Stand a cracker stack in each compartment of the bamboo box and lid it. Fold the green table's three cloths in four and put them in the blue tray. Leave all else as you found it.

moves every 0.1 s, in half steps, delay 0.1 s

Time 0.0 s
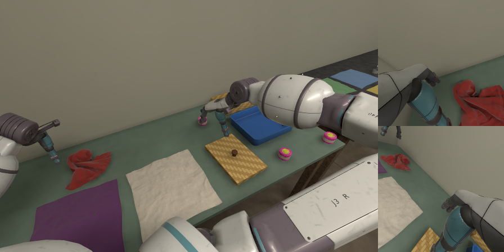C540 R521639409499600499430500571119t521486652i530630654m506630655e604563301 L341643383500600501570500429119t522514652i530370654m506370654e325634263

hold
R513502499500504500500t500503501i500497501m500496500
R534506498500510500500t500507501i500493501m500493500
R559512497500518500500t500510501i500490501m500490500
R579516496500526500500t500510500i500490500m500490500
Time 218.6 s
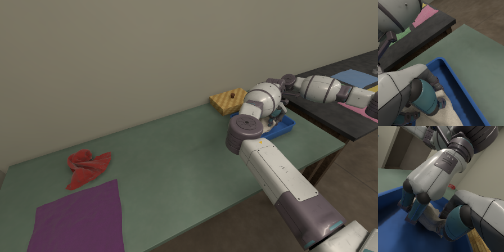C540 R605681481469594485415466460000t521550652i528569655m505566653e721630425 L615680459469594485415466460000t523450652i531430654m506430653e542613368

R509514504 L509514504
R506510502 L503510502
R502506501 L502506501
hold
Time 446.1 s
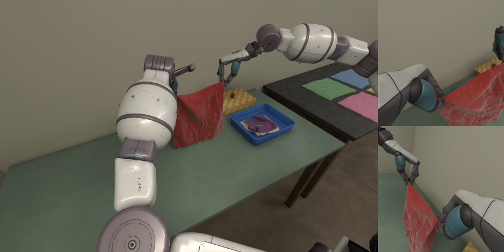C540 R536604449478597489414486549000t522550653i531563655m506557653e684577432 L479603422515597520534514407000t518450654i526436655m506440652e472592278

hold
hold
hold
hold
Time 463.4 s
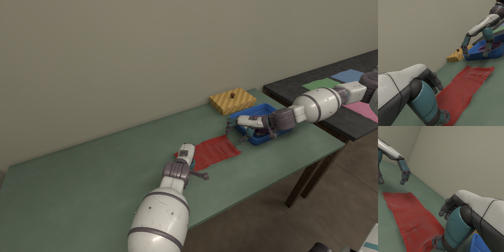C540 R552670424464593510421464549062t521517653i530599655m506600655e704611435 L494670387510593535494536407061t521483653i530401654m506401655e471618230

R468486520497470486500t500489500i500510500m500510500 L524488511488532504500t500511500i500489500m500489500
R468488520500470486500t500488500i500510500m500510500 L524492511488532504500t501511500i500490500m500489500
R466490519500468486500t500488500i500511500m500511500 L523492512487532506500t501512500i500490500m500489500e492492550
R466490519499468487500t500490500i500509500m500510500 L522496514488532507500t500510500i500491500m500491500e493490555
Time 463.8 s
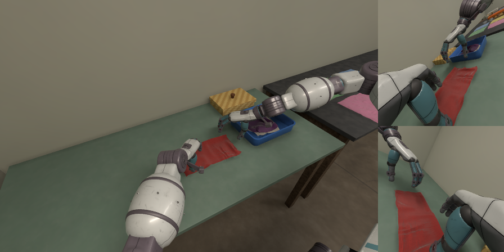C540 R545667428473596503408473530090t521503653i530613655m506613655e697599435 L500668389513596524471527408089t521496654i530387655m505386655e469617238

R467490522499470487500e447448497 L522496514490532505500
R465494518501470487500e447490504 L524498515491532506500
R463500514501470487500e447516509 L522500517491532506500
R459506509502468489500e444524509 L522502521492532509500
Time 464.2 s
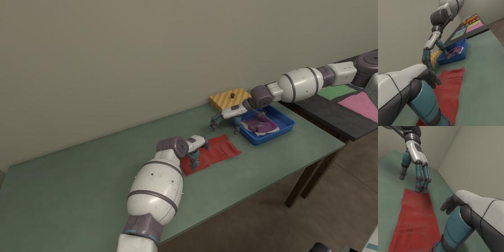C540 R538666432482598498402482508105t521495653i530620655m506621655e686589435 L505667391512598514449518416105t521505654i530380655m505380655e468616250

R455510507504468491500e437532509 L520506520493532507500
R453512503504468491500 L520506520495532508500
R453514503505468492500 L520508520495532508500
R451516499506468490500 L523512524495534508500
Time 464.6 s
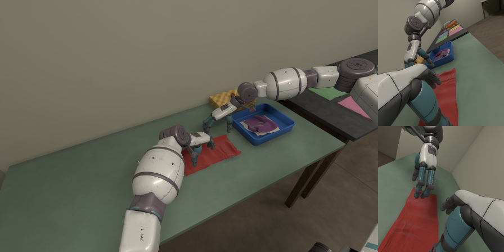C540 R529668433490599496402490485105t521495653i530620655m506621655e673596437 L509668395509599507430511430105t521505654i530380655m505380655e468616262

R447520497506470490500 L526514526495534508500
R438528486505472492500e408526491 L532522532496532509500e510500578
R431540477504476491500e403524488 L537530538496530509500e515500581
R436548473504484493500e413526484 L539542539496524507500e515510576
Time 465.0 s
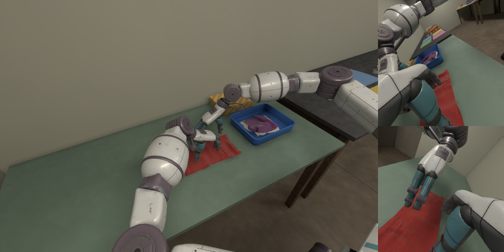C540 R517673432497600499407497463105t521495653i530620655m506621655e656603437 L515672401503600502414504449105t521505654i530380655m505380655e469617277

R451556476503490495500e435528487 L536554537497516505500e515518562
R473552487e462526492 L523554524
R492540495e485520497 L509542508
R500520500 L501520498
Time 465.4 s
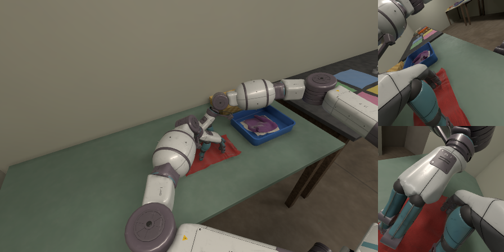C540 R509684428501600500410501457105t521495653i530620655m506621655e641609434 L521683407501600500409500458105t521505654i530380655m505380655e472620290

hold
L501500498
hold
hold
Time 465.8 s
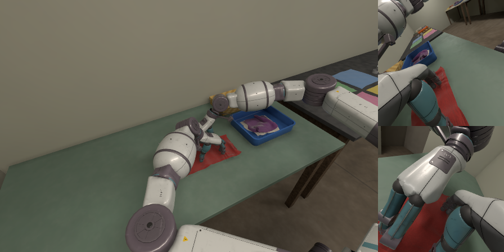C540 R509685428501600500409501457105t521495653i530620655m506621655e641610434 L521684407500600500410500457105t521505654i530380655m505380655e472621290

hold
R500504500 L500504500
R500510500 L500510500
R502516501 L500516500
R502518501 L500518500
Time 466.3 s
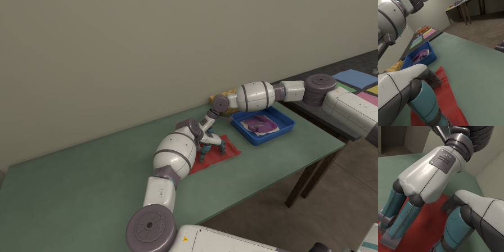C540 R509686428501600500409501458105t521495653i530620655m506621655e641611434 L521685407500600500410500457105t521505654i530380655m505380655e472622290

R502514501 L500514500
R500510500 L500510500
Rt501504501i500498501m500499500
Rt501506501i500496501 L499506502499500502500
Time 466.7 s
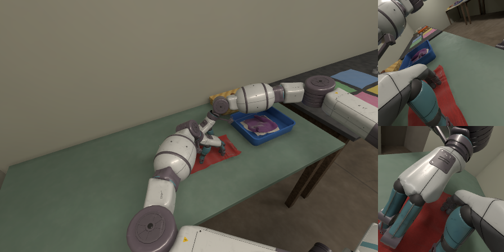C540 R509689428500600500409500457105t521495653i530620655m506621655e641613434 L521688407501600500410501457105t521505654i530380655m505380655e473623290

Ri500497500 Lm501499500
Ri500498500m500499500 Lt501500500
Rm500498500
L498506499i500501500m500501500
Rt500510501i500494501m500495501 Lt500497500i500504500m500504500
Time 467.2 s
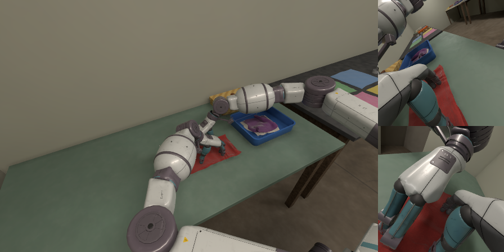C540 R509689428500600500409500457099t522500654i530617655m506620654e642613434 L521688407500600501410501457105t521505653i530380655m506380654e473623290

Rt500521501i500487501m500492501 Lt500494500i500507500m500508500
Rt501527500i499483500m500489500 Lt500490500i500509500m500511501
Rt501523499i499485500m500491500 Lt500489500i500510500m500512501
Rt501519497i500487499m500491499 Lt500489500i500511500m500512500
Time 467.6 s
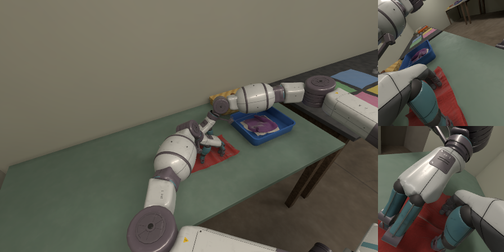C540 R509688428500600500409500458067t522519655i529603656m506611655e641613434 L521688407500600501410501457089t521497654i530388655m506387654e473623290

Rt501520495i500483497m500486499 Lt500489500i500511500m500512500
Rt501522493i500476495m500479498 Lt500489500i500512500m500512500
Rt501518494i500479495m500481498 Lt500490500i500512500m500511500
Rt501513496i500485497m500485498 Lt500490500i500512500m500511500
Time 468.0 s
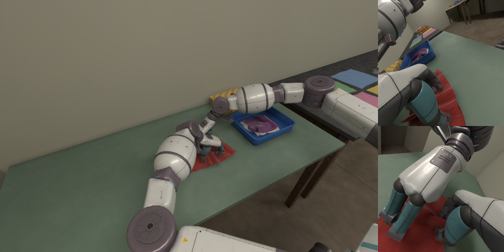C540 R509689428500600500409500457021t523545649i529581652m506591653e641613434 L521688407500600500410500457064t521486653i530401655m506403655e473623290

Rm500491499 Lt501490500i500512500m500506500
Rt499500501i500497500m500494500 Lt501490500i500505500m500505500
Rt499495502i500500501m500497501 Lt501490500i500505500m500504500
Rt499493503i500501501 Lt501494499i500506499m500504499
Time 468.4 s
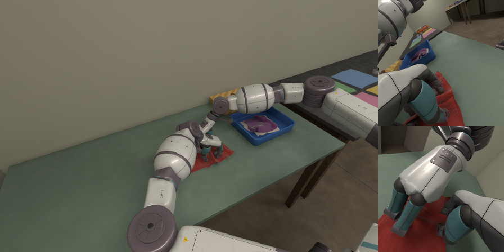C540 R509689428500600500409501458005t523551648i529573651m506579652e641613434 L521688407500600500410500457043t521475653i530411655m506412654e473623290

Rt499492503i501503502m500500501 Lt502483496i500515497m500508498
Rt499493503i501503502 Lt502477494i500519495m500511497
Rt499495502i500503502m500501502 Lt501484496i500512497m500508498
R500504500t500496501 Lt500496500i500504500m500504500
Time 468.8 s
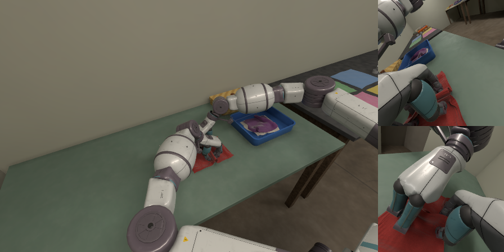C540 R509689428500600500409501458014t522543651i530575653m506579653e641613434 L521688407500600500410500457010t523456649i530428651m506422652e473623290

Rt500497501m500500501 Lt499504502i500499502
Lt499506502i500498502m500500502
Rt500498501 Lt500506502m500501502
Lt500505502
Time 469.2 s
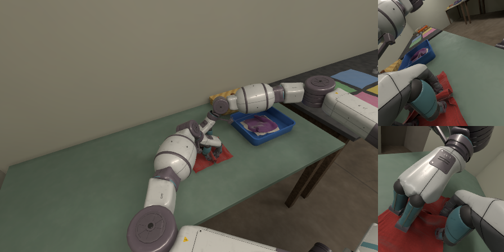C540 R509689428500600500409500458016t522540652i529576654m506579654e641613434 L521688407500600500410500457012t522459651i530428652m506424653e473623290

Li500498501
Li500499501m500501500
Lt500503501
Rt500500501m500499500 Lt500501500i500501500m500502500
Rt501507498i500496499m500497499 Lt501492498i500506499m500504499
Rt501516495i500490497m500494498 Lt501483495i500511497m500507498
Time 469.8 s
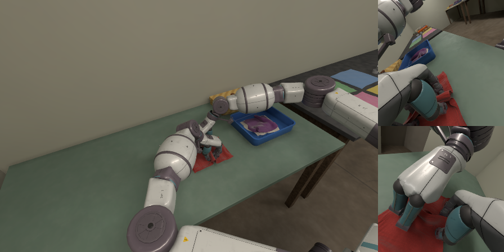C540 R509689428500600500409501458016t522541653i529576654m506578654e641613434 L521688407500600500410500457014t522461652i530428653m506426654e473623290

Rt502522492i500485495m500492497 Lt502479493i499514495m500508497
Lt502482494m500507497
Rm500495499 Li499513495m500506498
Rt501515495 Lt503484495i500512496
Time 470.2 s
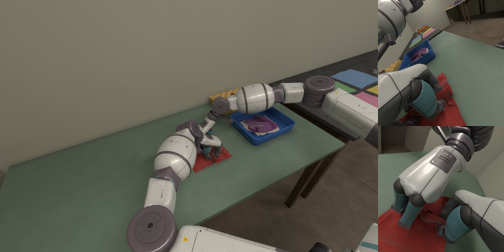C540 R509689428501600500409501458001t522550650i530570652m506573652e641613434 L521688407500600500410500457002t521454650i529432653m506431653e473623290

Ri500489497 Lt503483495i500513496m500506498
Rt502516494i500488496m501495498 Lt503483494m501507497
Ri499487496 Lt503482494i500514495m501508498
Rt501517493m501494498 Lt503481493i500515494m501508497
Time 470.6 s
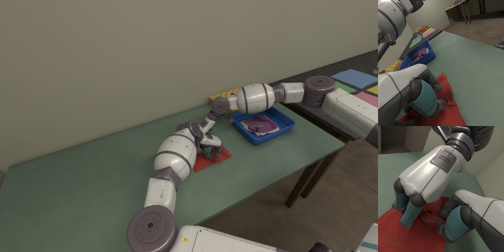C540 R509689428500600500409500458001t523550651i530570653m506572653e641613434 L521688407500600500410500457001t521454651i529433653m506432653e473623290

R500502500 L500504500m500508497
R499494502i500487495 L498498499t503480493m500508497
R499484502 L498486499
R499468502t502518493e503478499 L498470499
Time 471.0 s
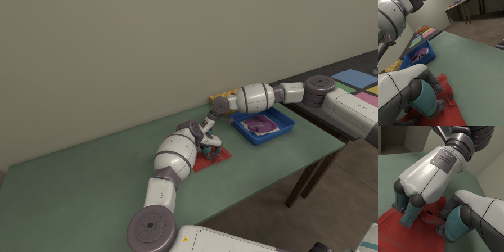C540 R509688428501600500409501458000t522550651i529570653m507570653e641613434 L521687407500600500410500457001t521454651i530433653m506433654e473623290

R500454500m500495498e503472499 L500454500t503479493i499515494m500508496
R502442501e503470499 L500444500
R502440501i500486495e506470499 L501440503
R498438503499500502500e506472499 L500438504t503479492i499516494m501509496
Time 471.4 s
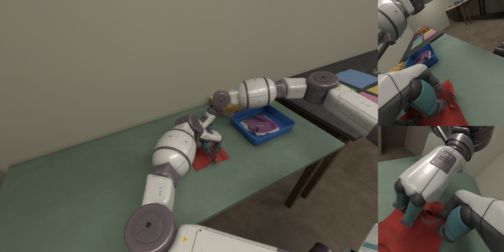C540 R509678428501600500409501457000t522550651i530570653m506570653e642608434 L521677407500600500410500457000t521454652i530433654m505433654e472619290

R498440503e504472498 L498438503
R500438504e499470497 L498438503t503478492i499517493
R498436503m500494498e500468496 L499438502m501509496
R498440503 L500438504
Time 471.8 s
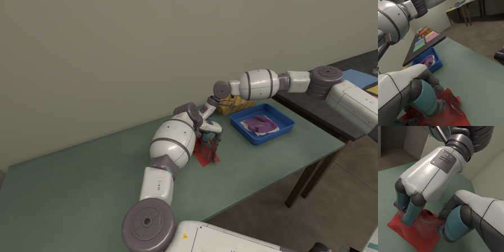C540 R509665429500600500410500457000t523549651i530570654m506570653e643601434 L520664408500600500410500457000t521454652i530434654m506433654e472613290

R498438506 L498438506e503472509
R500440507t501519493 L499440509e505466508
R499438509 L499440509
R499438509i499486495 L498436511
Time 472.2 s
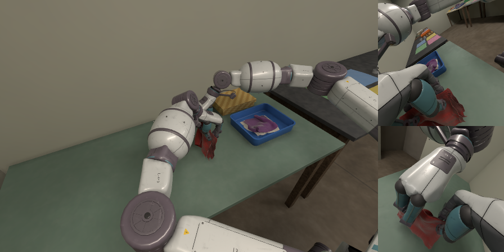C540 R509652430500600500410500457000t523549651i530570654m506570653e643596433 L520651409500600500410500457000t521454652i531434654m506433655e473608292

R499442509e493472493 L501442510
R498444511t502520492i499485494e495472492 L500444512
R500450512m500494497e495474492 L498450511
R500464507 L498464506
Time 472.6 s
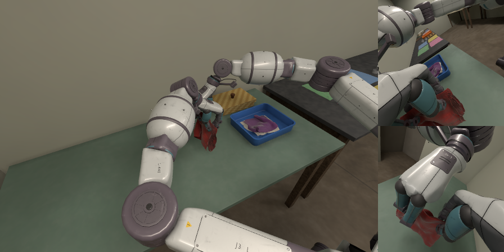C540 R508640432500600500409500457000t523549651i530570654m506570653e642590431 L520639411500600500410500457000t521454652i531434654m506433655e475602295

R498476506 L500476504
R499490502 L501488503
hold
hold
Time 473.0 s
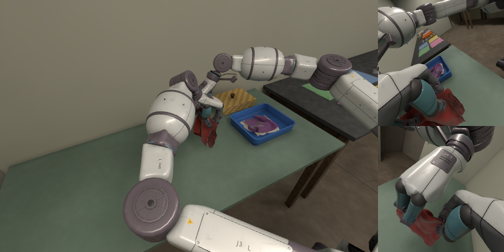C540 R508636433500600500410500457000t523549651i530570654m506570653e641588431 L520634412500600500410500457000t521454652i531434654m506433655e475600296

hold
hold
hold
hold
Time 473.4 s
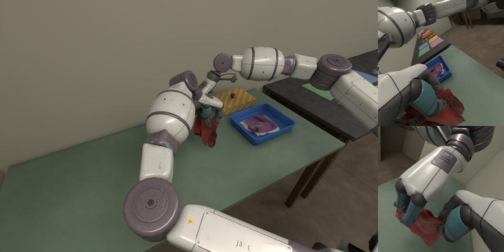C540 R508636433500600500409500457000t523549651i530570654m506570653e641588431 L520634412500600500410500457000t521454652i531434654m506433655e475600296

hold
hold
hold
hold
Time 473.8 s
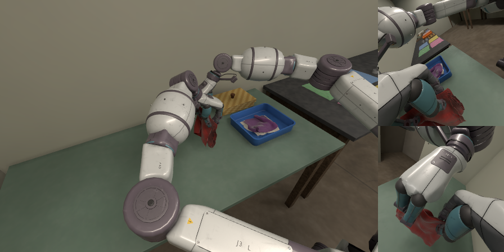C540 R508636433500600500409500457000t523549651i530570654m506570653e641588431 L520634412500600500410500457000t521454652i531434654m506433655e475600296

R507500504 L507500504
R515500510 L515500510e505490508
R527500517 L527502517
R536500521 L536500521
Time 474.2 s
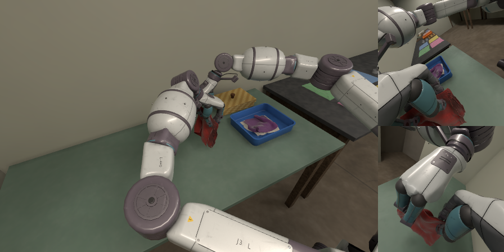C540 R510635434500600500410500457000t523549651i530570654m506570653e643588431 L522634413500600500410500457000t521454652i531434654m506433655e476599297

R545504526 L545504526
R550502532 L550502532
R554502535e546502510 L552502534e517492537
R552502534e548500507 L553502532e520488539
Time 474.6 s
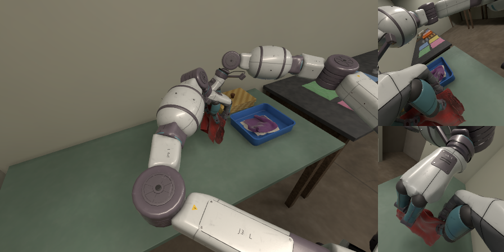C540 R520636440500600500409500457000t523549651i530570654m506570653e651590433 L531635419500600500410500457000t521454652i531434654m506433655e478599304

R553502532e545504508 L553500532e519494536
R553502532e545506508 L552500534e520496539
R552502534e543506506 L552502534e519496536
R552502534e542506505 L552502534e523492538
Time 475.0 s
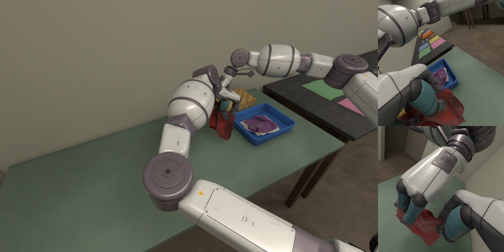C540 R531636447500600500409500457000t523549651i530570654m506570653e661590435 L543635426500600499410500457000t521454652i531434654m506433655e483597312

R553502532e540508504 L553502532e526494538
R553502532e543506504 L553500532e525496542
R553504532e541508503 L553504532e526498538
R552502534e541506503 L552502534e525496540
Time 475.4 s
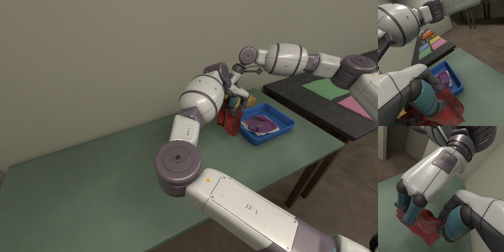C540 R542637454500600500410500457000t523549651i530570654m506570653e670592436 L554636433500600499410500457000t521454652i531434654m506433655e488596321

R553504532e539508502 L552502534e529494540
R555506533e539508502 L552504531e527496536
R553508532e540510500 L554508530e528500537
R553514529e540512500 L553514529e528502537
